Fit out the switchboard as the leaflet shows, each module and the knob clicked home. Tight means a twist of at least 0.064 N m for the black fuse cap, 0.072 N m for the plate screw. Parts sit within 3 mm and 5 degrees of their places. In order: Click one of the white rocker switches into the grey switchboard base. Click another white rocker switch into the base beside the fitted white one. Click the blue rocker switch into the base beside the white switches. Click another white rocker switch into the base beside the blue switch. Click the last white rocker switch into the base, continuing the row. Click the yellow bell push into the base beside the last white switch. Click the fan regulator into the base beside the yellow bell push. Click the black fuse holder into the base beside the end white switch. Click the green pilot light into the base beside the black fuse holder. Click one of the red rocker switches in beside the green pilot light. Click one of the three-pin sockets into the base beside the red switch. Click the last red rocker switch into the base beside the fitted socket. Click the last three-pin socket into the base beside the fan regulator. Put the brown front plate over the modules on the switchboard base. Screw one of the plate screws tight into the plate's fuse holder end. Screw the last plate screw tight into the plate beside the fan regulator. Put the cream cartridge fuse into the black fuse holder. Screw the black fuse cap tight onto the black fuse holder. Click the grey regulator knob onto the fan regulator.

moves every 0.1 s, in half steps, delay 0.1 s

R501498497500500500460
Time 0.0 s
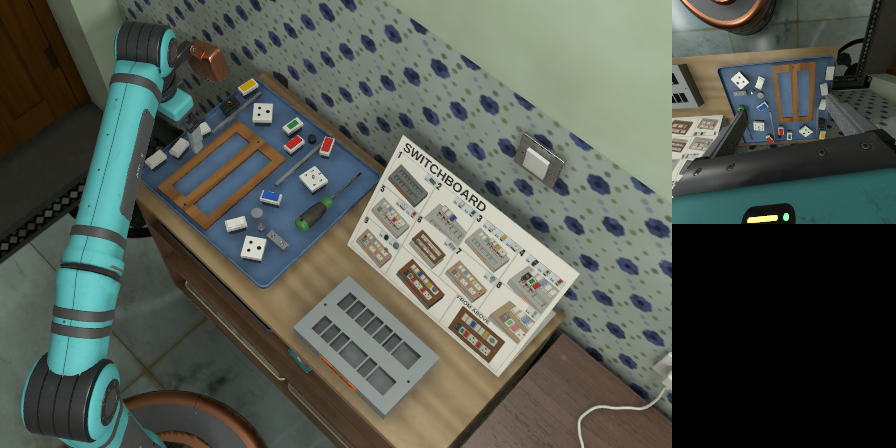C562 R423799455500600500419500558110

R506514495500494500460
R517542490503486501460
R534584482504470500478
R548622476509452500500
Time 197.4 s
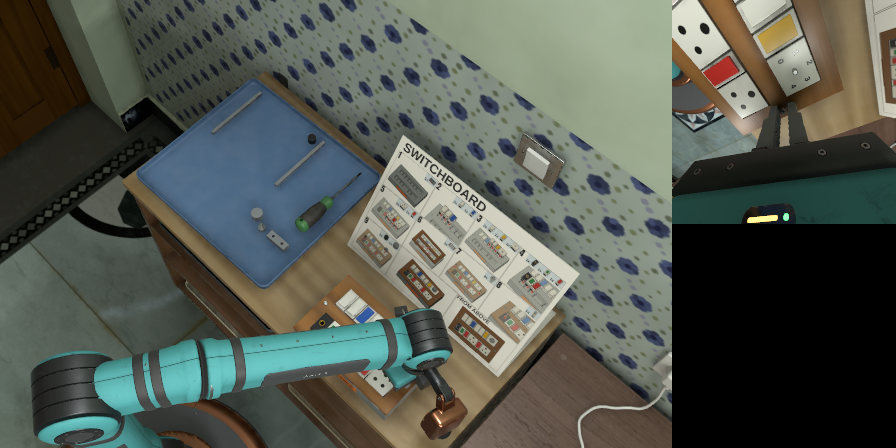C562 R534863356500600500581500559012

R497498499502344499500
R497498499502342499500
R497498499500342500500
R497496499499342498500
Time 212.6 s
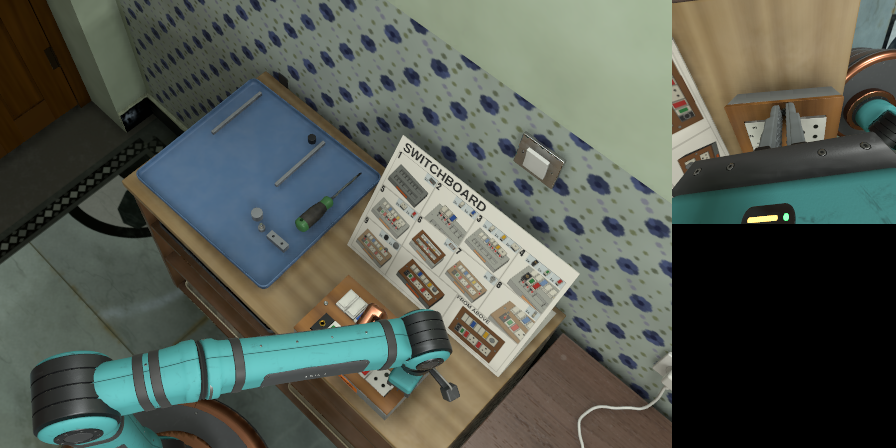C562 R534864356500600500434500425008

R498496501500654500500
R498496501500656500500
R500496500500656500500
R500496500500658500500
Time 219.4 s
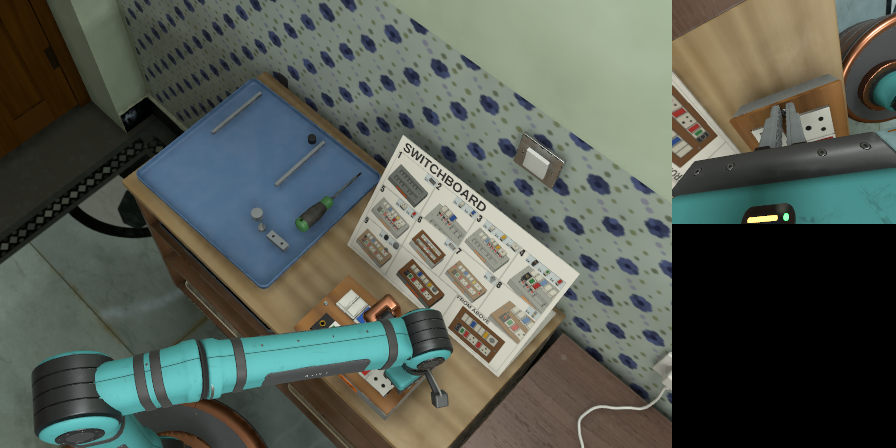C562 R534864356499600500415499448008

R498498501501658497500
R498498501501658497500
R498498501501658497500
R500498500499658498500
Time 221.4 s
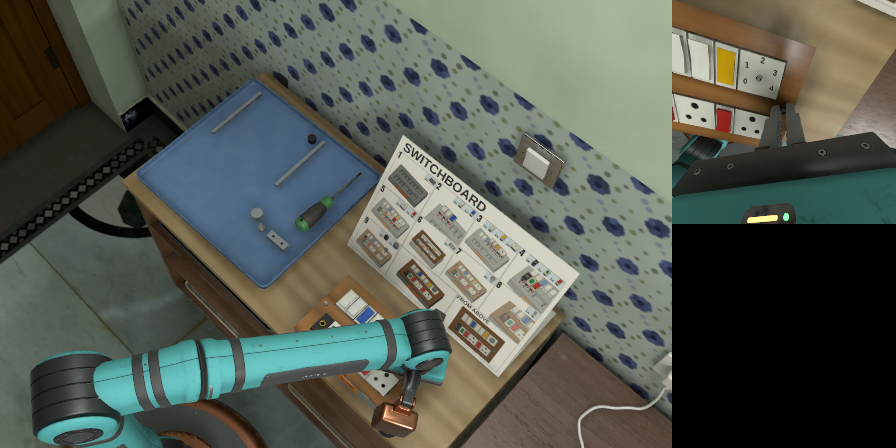C562 R534864356500600500593500464008

R499498498500620500500
R497498499500576500500
hold
hold
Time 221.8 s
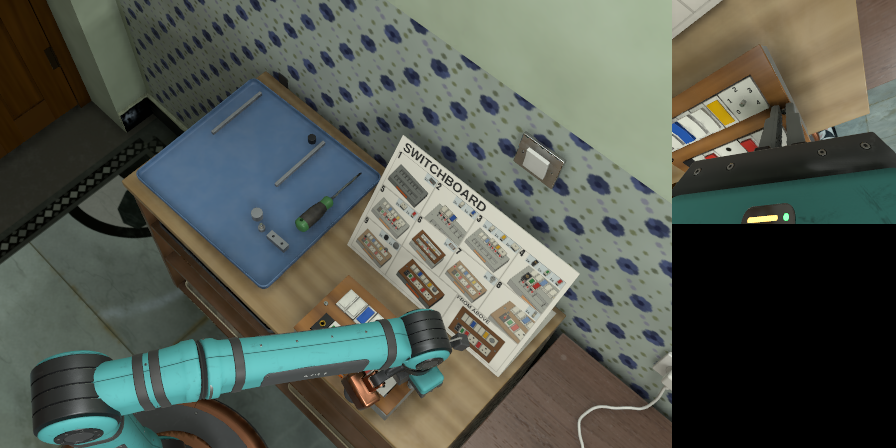C562 R534864356500600500553500415008

hold
hold
R497498499500456500510
R499498498500410500505
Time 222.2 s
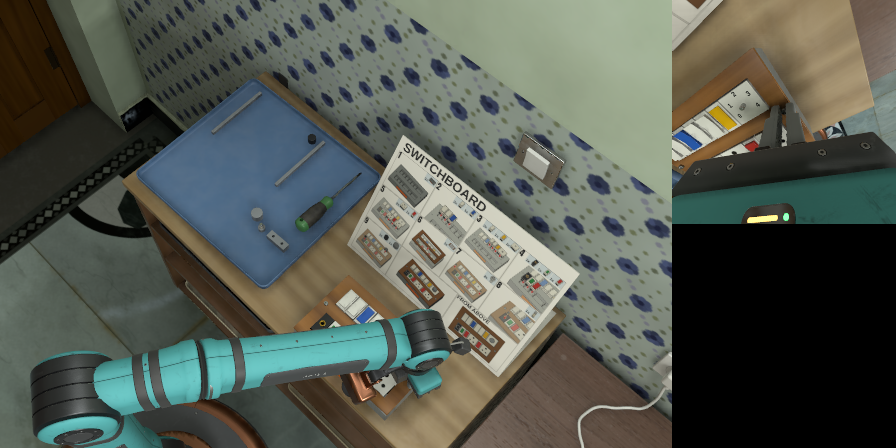C562 R534864356500600500545500410008

R497498499500370500500
R496498500500350500500
R498498501500344500500
R498498501500344500500
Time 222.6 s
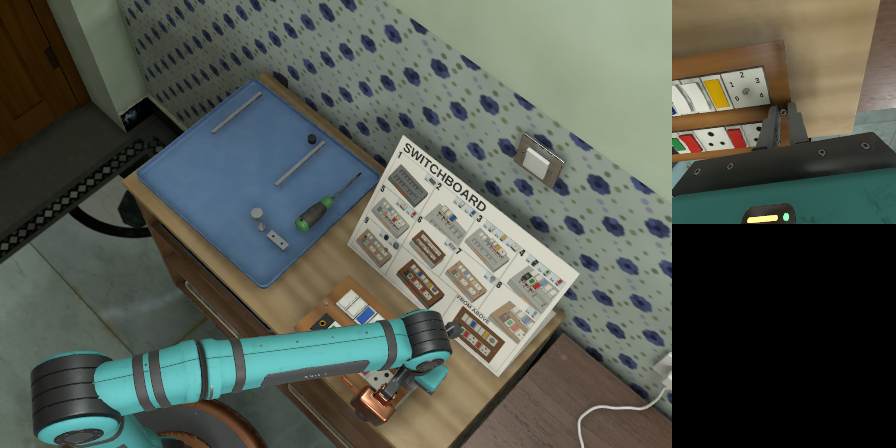C562 R534864356500600500583500444013

R498498501500344500500
R496498500499344498500
R496498500499342498500
R497498499501342497500
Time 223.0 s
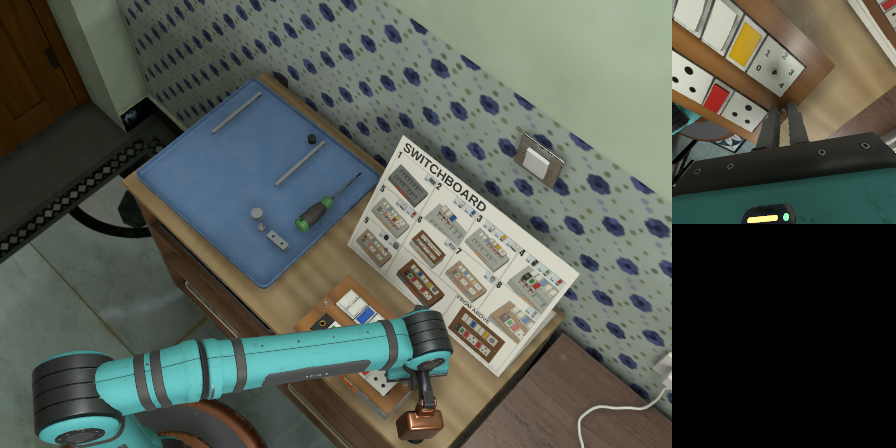C562 R535864356500600500599500511013

R497498499500342500500
R497498499500342500500
R497498499500342500500
R498498501502342499500
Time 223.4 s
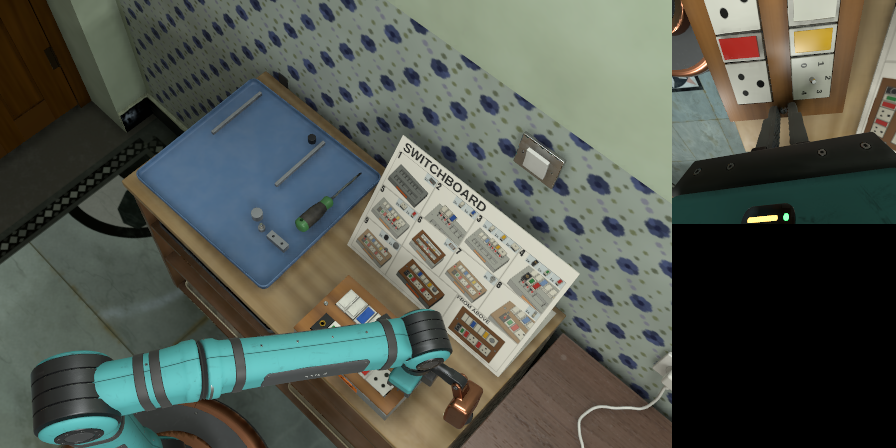C562 R535864356500600500551500586013

R497498499502344499500
R497498499502344499500
R497498499500344500500
R498498501500342500500
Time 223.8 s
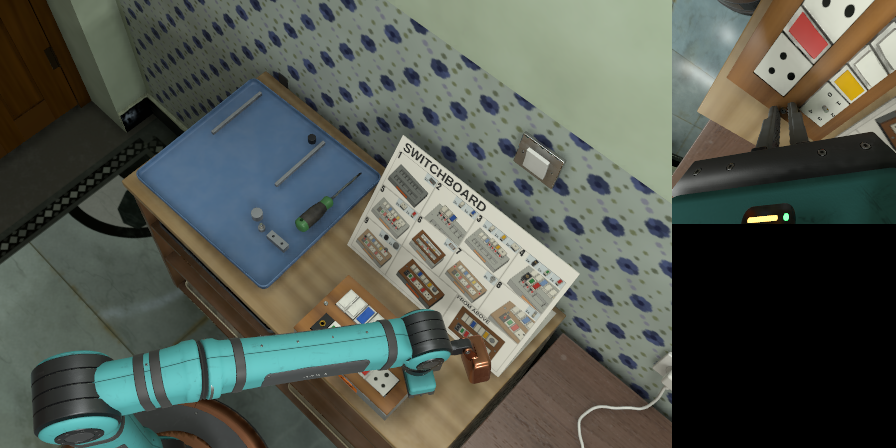C562 R535864356500600500483500599013

R498498501500342500500
R498498501500342500500
R497498499500342500500
R497498499502342499500
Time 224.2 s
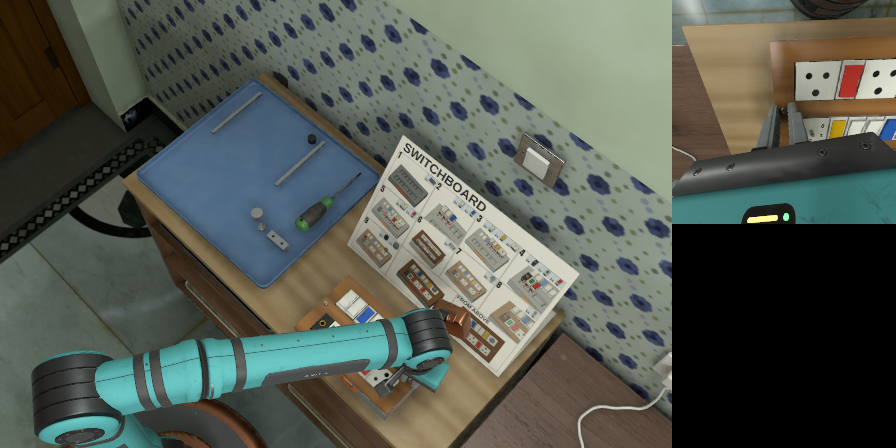C562 R535864356500600500412500547013

R497498499500344500500
R497498499500344500500
R497498499500344500500
R497498499500342500500
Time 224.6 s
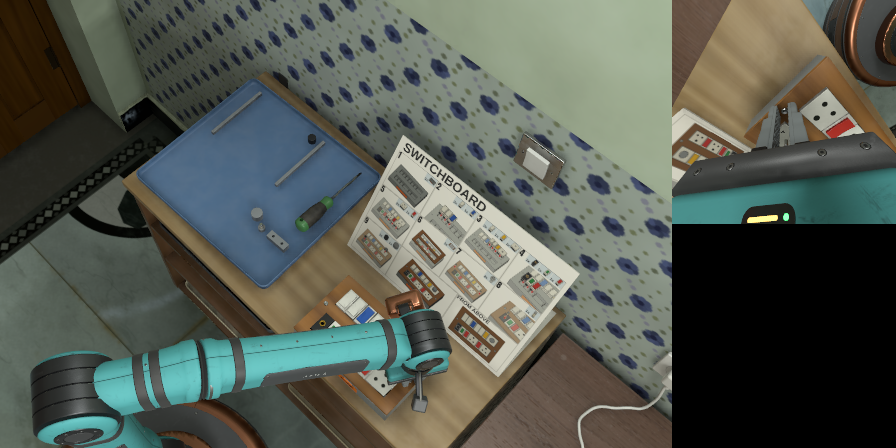C562 R535864356500600500403500478013

R497498499500370500500
R497498499500414500487
R497498499500486500500
R500498500500556500500
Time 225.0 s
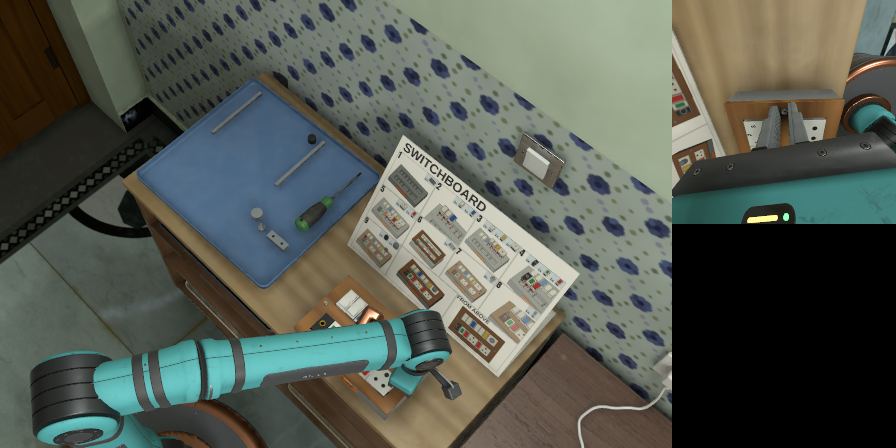C562 R534864356500600500449500414008

R500498500500610500500
R500498500500640500500
R500496500500652500500
R500496500500656500500
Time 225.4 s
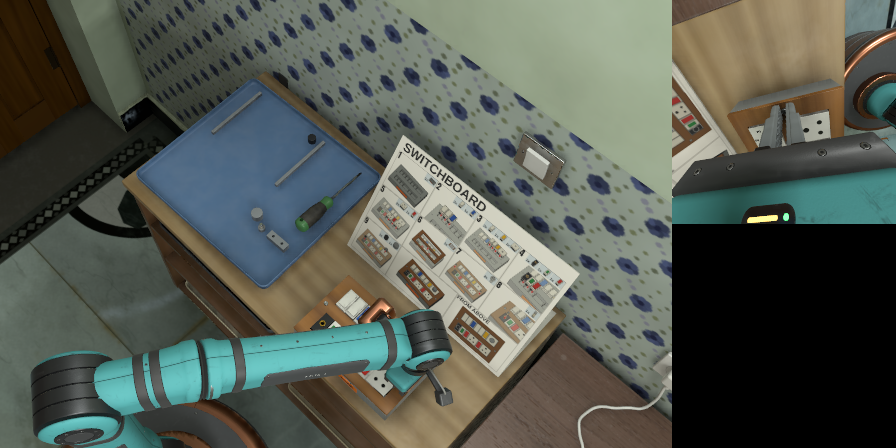C562 R534864356500600500421500438008

R500496500500658500500
R500494500500660500500
R500494500499660498500
R500494500499660498500
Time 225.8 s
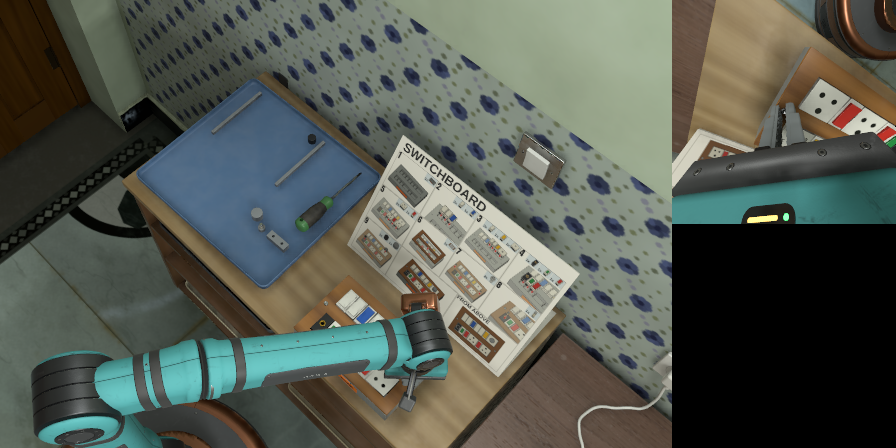C562 R534864356499600500400499503008

R497494499499658498500
R497494499499658498500
R497494499499658498500
R499494498499658498500
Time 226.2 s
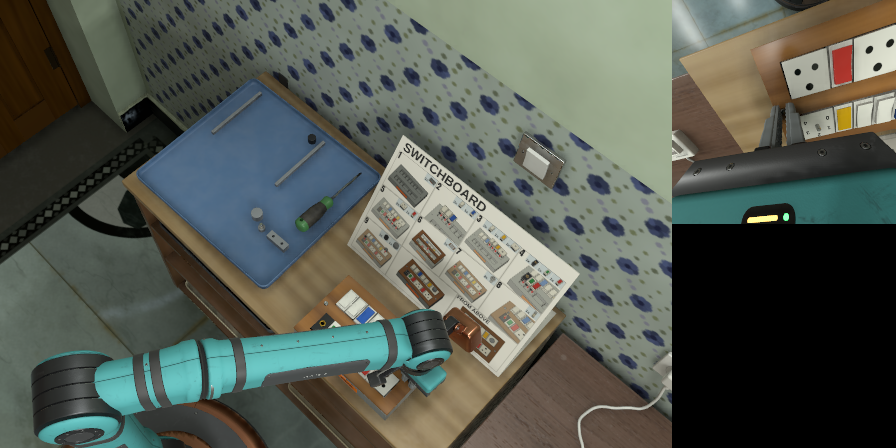C562 R534864356500600500434500575008

R499494498500658500500
R499494498500658500500
R499494498500658500500
R499494498500658500500
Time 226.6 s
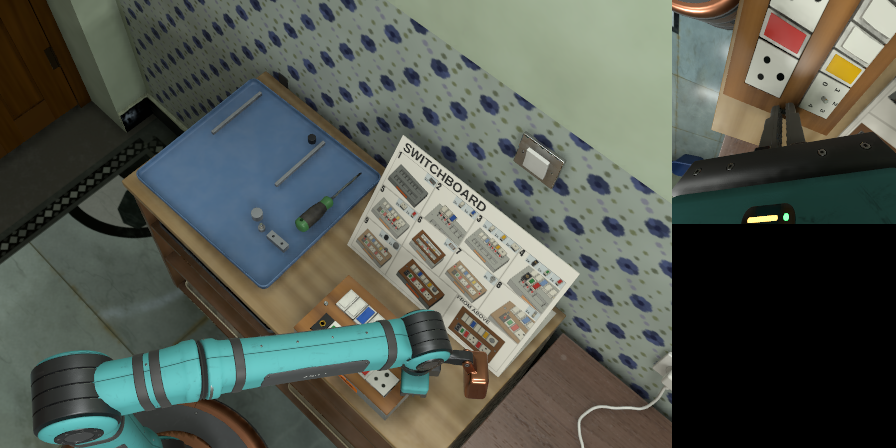C562 R534864356500600500509500600008

R497494499498658501500
R497494499498658501500
R498494501498656501500
R498494501498658501500
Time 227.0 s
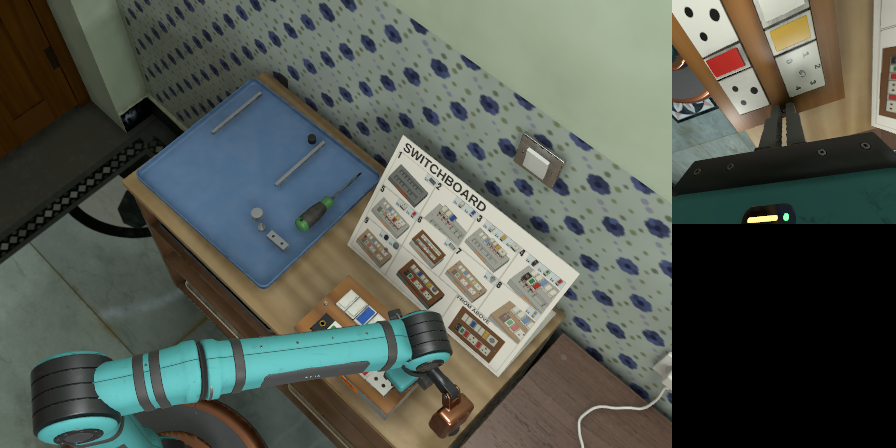C562 R535864356500600501585500553008

R498494501500658500500
R498496501500658500500
R498496501500658500500
R498496501500658500500
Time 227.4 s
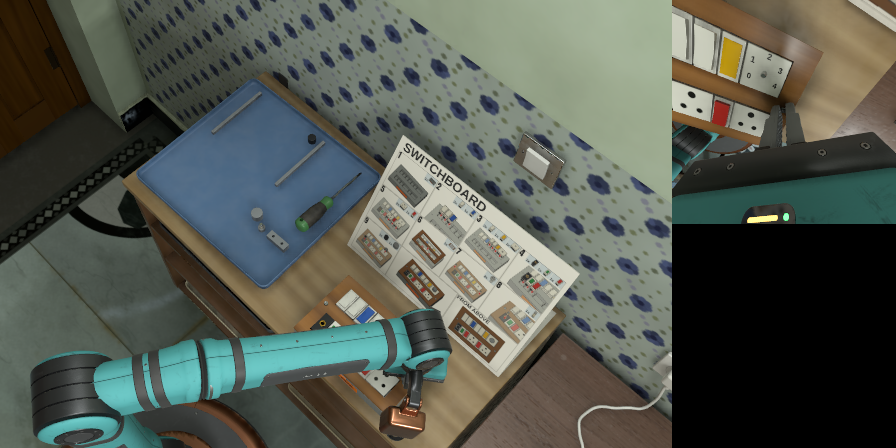C562 R534864356500600500597500475007

R497496499500644500500
R497496499500604500500
hold
hold
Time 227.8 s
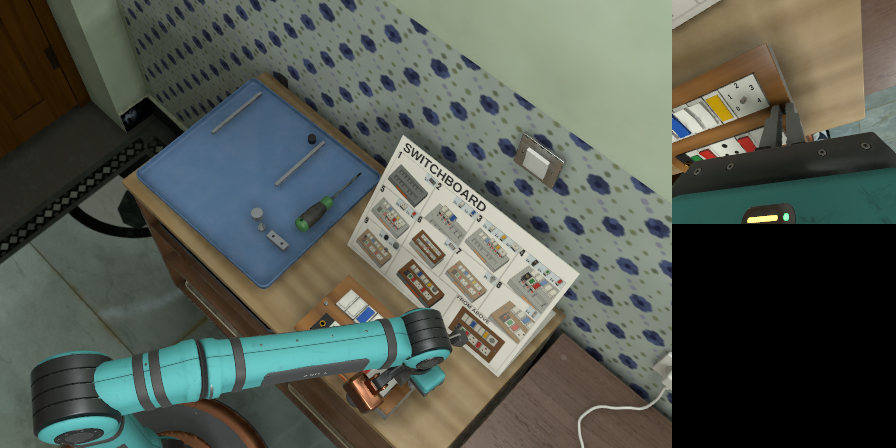C562 R535864356500600500554500416007

hold
hold
hold
R497496499500502500510
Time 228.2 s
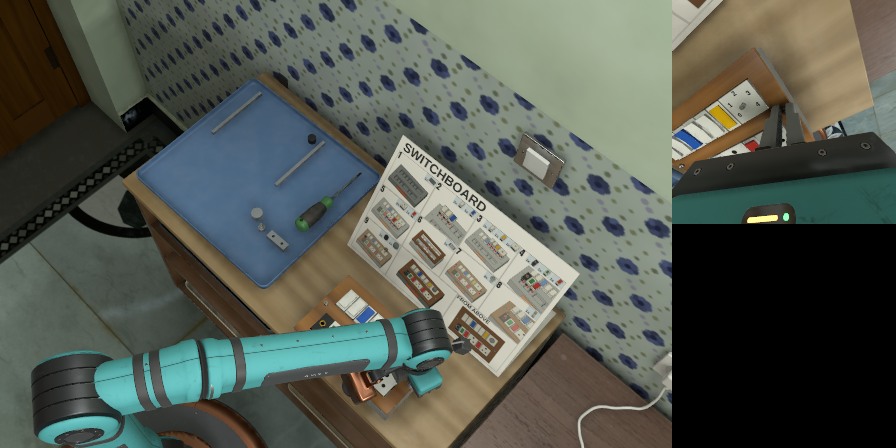C562 R534864356500600500545500411007

R497496499500502500505
hold
hold
R496490502
R491470509502498499500
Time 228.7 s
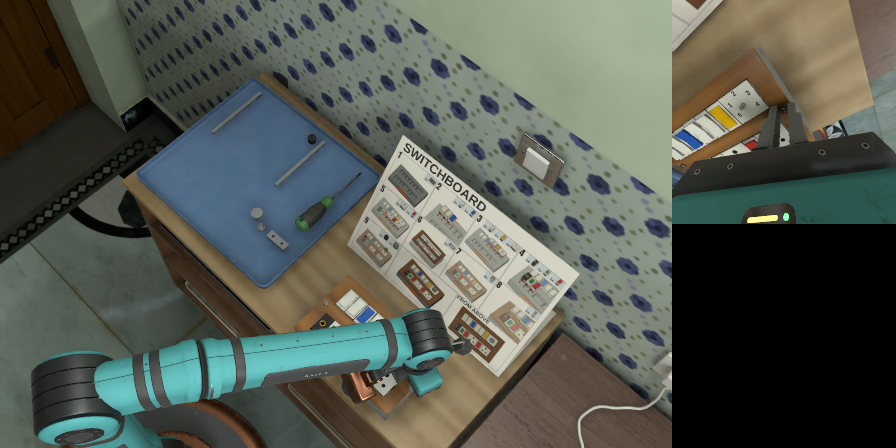C562 R534864356500600500544500410012

R475452527502492499500
R441450563500478500500
R409464599499462498528
R385480628500448500500
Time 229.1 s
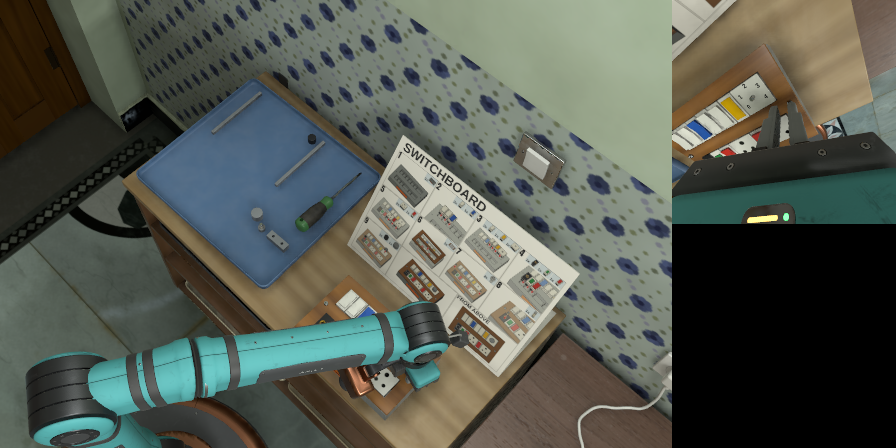C562 R532859359500600500547500412012

R373490640500438500500
R370494644500430500500
R369496646502424499500
R368498647503420501500
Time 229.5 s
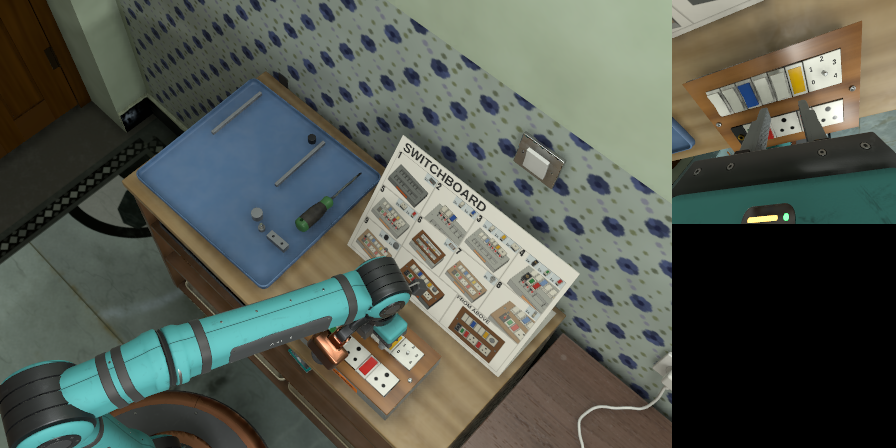C562 R515856379500600499570499428040

R368498647503418501500
R368500647501416502500
R368500647501416502500
R368500647501418502500
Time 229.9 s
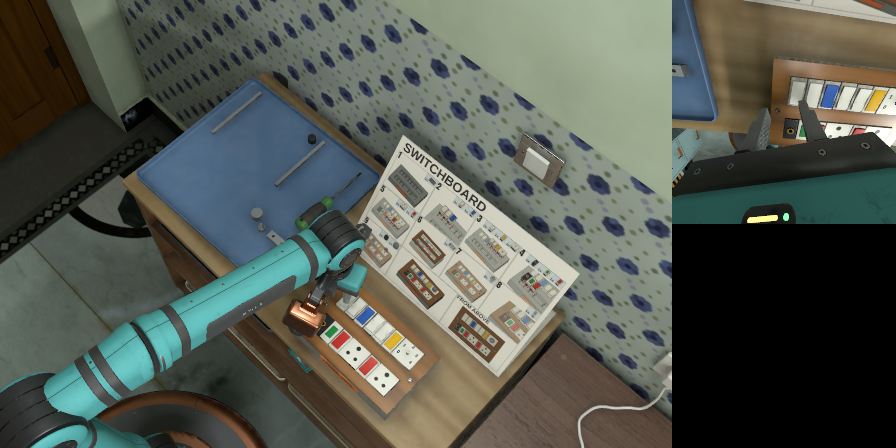C562 R499856398501600500590499457040

R368498647503420501500
R368500649503424501500
R371504646503428501500
R379516638501438502500
